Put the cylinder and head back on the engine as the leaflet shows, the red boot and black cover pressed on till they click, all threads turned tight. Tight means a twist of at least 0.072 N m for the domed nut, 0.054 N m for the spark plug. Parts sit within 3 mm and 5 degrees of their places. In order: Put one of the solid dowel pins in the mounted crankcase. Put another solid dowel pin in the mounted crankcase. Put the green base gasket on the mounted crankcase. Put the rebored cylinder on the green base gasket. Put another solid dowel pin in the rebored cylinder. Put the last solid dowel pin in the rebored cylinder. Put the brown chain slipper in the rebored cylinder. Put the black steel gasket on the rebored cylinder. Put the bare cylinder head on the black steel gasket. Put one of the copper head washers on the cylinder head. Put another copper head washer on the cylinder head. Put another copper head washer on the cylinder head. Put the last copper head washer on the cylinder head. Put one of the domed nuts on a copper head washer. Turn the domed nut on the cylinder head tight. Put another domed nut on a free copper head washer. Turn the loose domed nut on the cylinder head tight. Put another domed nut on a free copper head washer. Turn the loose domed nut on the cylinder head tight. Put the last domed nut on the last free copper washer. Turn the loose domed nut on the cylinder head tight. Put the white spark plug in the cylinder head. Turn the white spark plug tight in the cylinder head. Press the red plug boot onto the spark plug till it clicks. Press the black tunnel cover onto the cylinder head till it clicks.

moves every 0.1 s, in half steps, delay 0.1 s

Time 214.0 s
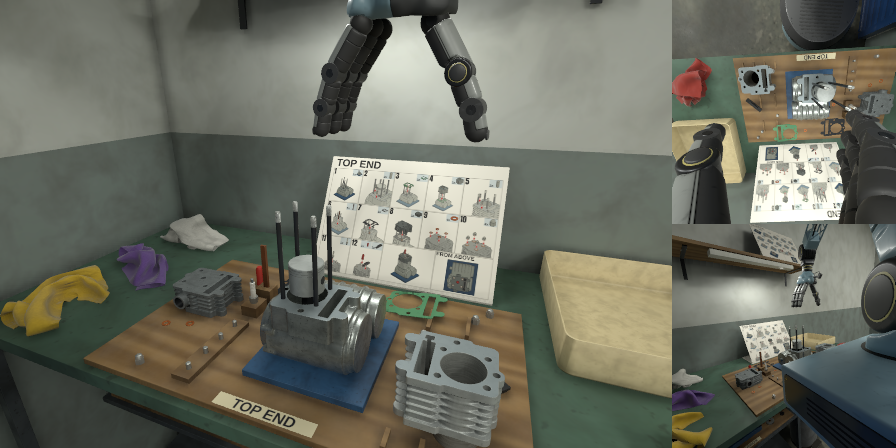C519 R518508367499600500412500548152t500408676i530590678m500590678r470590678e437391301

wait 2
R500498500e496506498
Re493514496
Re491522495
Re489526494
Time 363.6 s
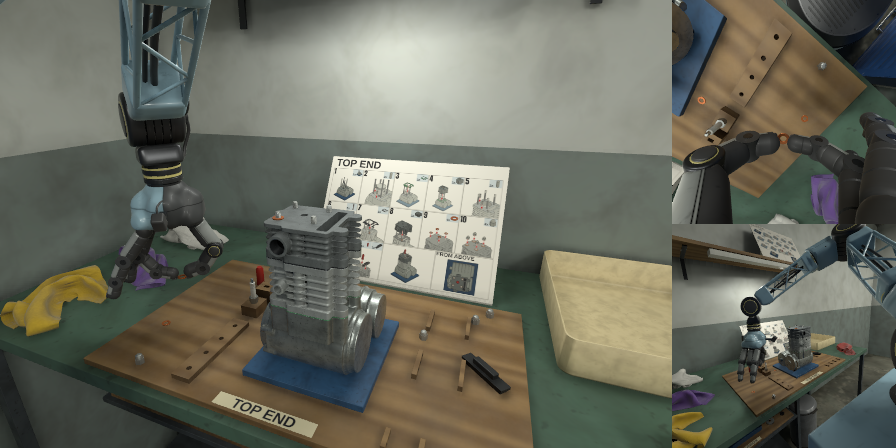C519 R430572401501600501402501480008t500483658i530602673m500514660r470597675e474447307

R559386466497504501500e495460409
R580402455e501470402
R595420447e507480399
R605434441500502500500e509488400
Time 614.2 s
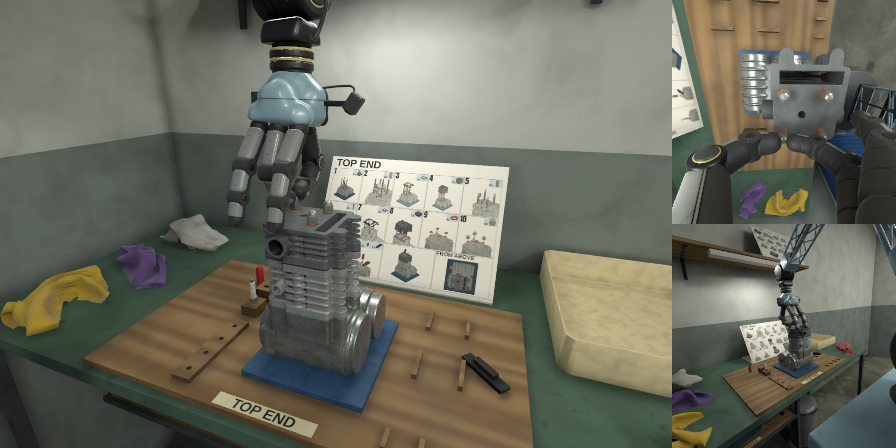C519 R483538384497600493455492411005t500484659i530595676m500513661r470595676e426418303

R500502500500516500500e465500526
R498502499500516500500e464500528
R500502500500516500500e463502530
R500502500500514500500e465504531
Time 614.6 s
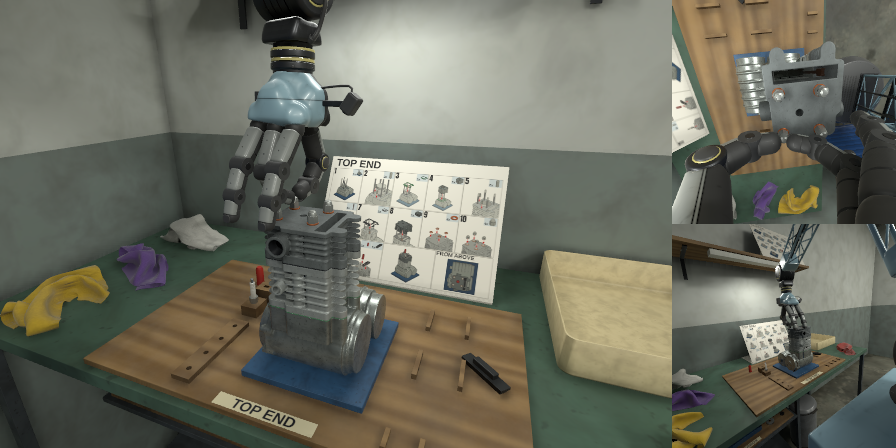C519 R483538384495600494446492416005t500484659i530595676m500513662r470595676e419418309

R498502499498514499500e465504531
R500502500498512499500
hold
hold
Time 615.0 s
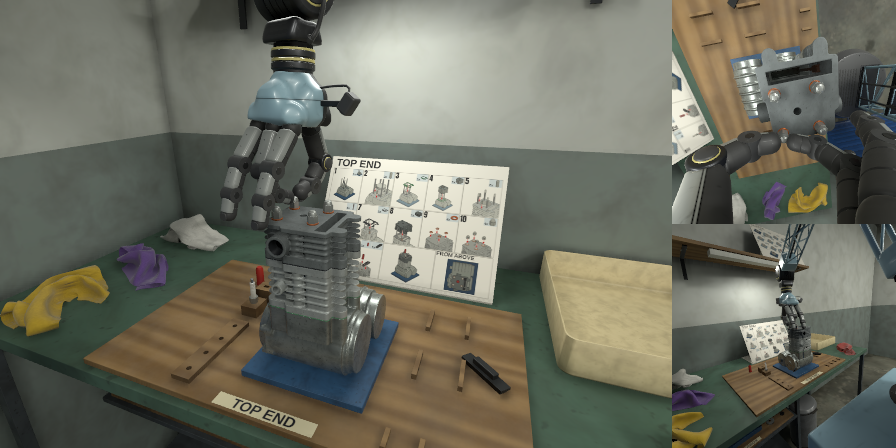C519 R483538384495600494440492420006t500484659i530595676m500513662r470595676e415419313

R501500498t500517488m500473480
Rt500508495m500486492
R500498500t500499500m500499500e494500503
R500496500500500500500m500501500
R496484503500492500500
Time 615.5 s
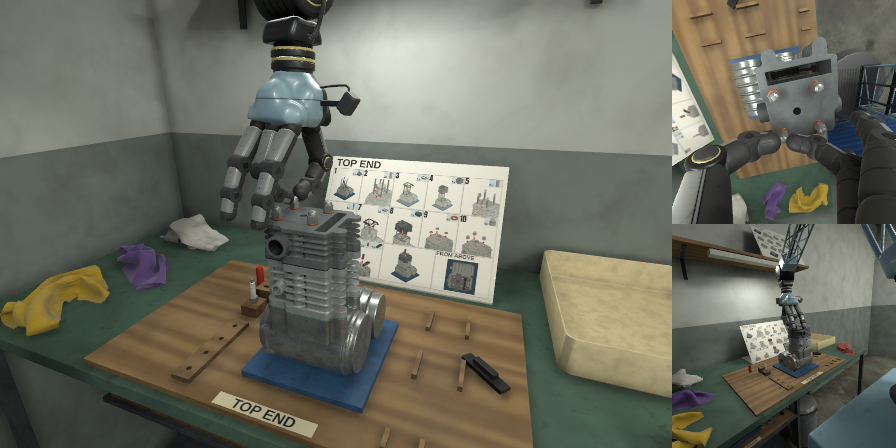C519 R483537384495600494440492420006t500483659i530595676m500513662r470595676e414419313

R494474506500480500500t500499500
R486478513500456500500t500497500i500510495m500503500r500510495
R481492522500434500500t500495500i500519489m500506499r500519489
R477500526501420498500t500494499i500520488m500507498r500520488
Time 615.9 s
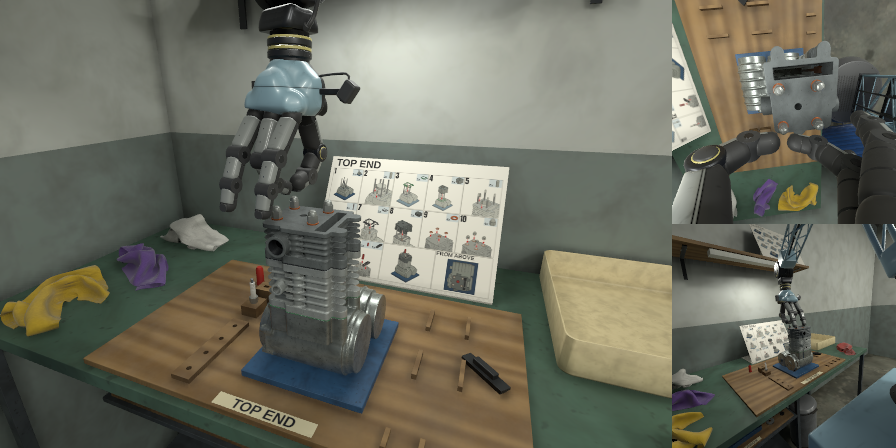C519 R482534385497600493459492409010t500482659i530600674m500515662r470600674e414418312

R477500526503414499500i500518488m500505499r500518488
R475500525502414501500i500512491r500512491
R477500526500414500500t500499500i500508494r500508494
R476500528500414500500i500504496r500504496
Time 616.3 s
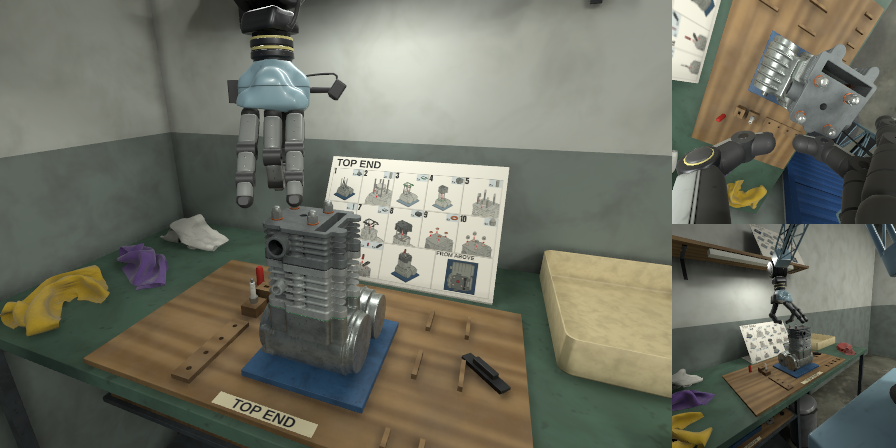C519 R477534391501600493518493402020t500477658i530621660m500521660r470621660e413418311

R475498525502414501500i500502498r500502498
R476498523502416501500
R478500524502416501500i500505496r500505496
R476500528502414501500i500505496r500505496
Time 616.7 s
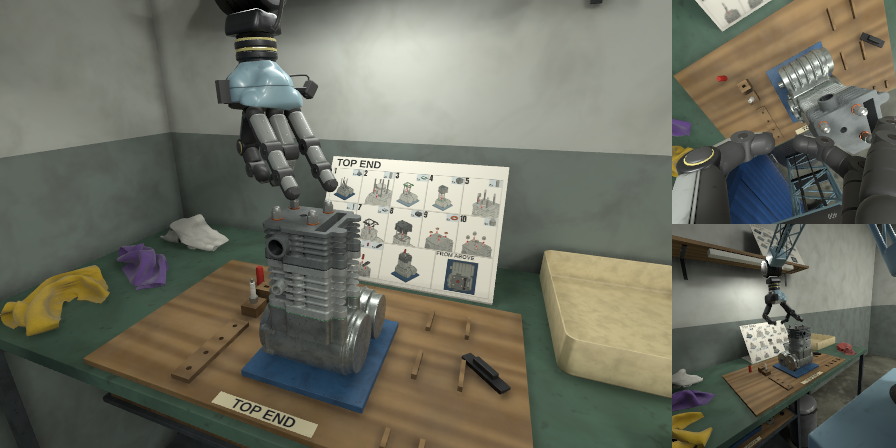C519 R472534396504600495571494430021t500477658i530620661m500521660r470620661e413417310

R477500526502414501500
R478500524500416500500i500502498
R476500523500416500500
R477500526499414502500
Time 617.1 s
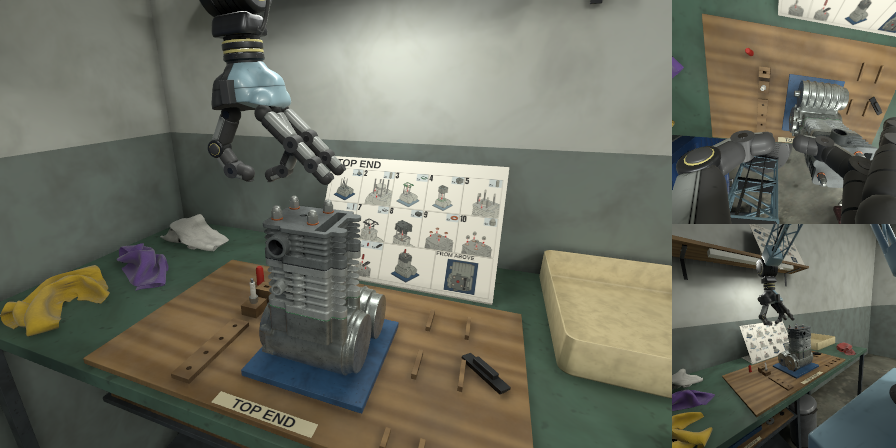C519 R467534402505600499598494483021t500477658i530625657m500521660r470625657e414417309

R477500526501414503500
R477500526501414503500
R477502526500414500500
R478510524500414500500
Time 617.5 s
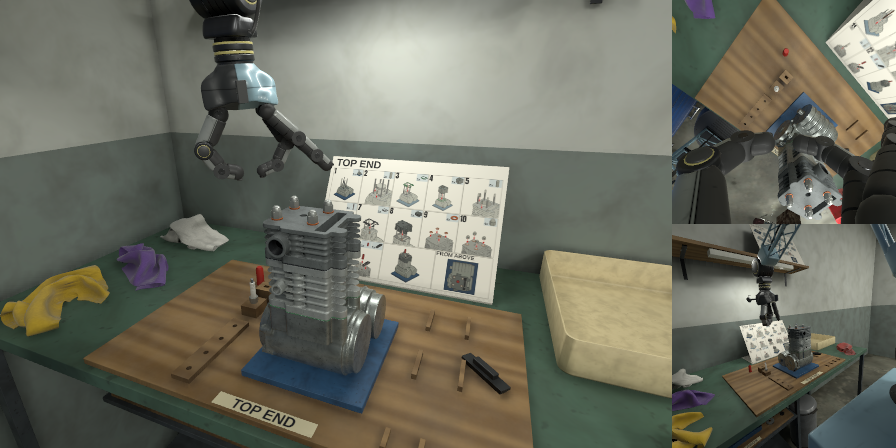C519 R463534407504600502590496544021t500477658i530625657m500521660r470625657e416418310

R478528524499418502500
R481568522499428502500
R486608517500442500500
R492632511500466500500e542534548
